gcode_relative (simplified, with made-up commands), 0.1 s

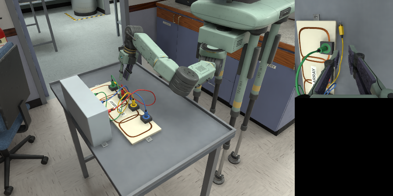R 581 -295 912, 21 -18 -96, -97 8 -22, 22. Base. Camera 1191 581 1531, -54 -61 -59, -74 67 -2

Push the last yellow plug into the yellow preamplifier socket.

G91 G1 X0.0 Y-0.4 Z-0.4 A0.3 B0.0 C-0.1 S22.2
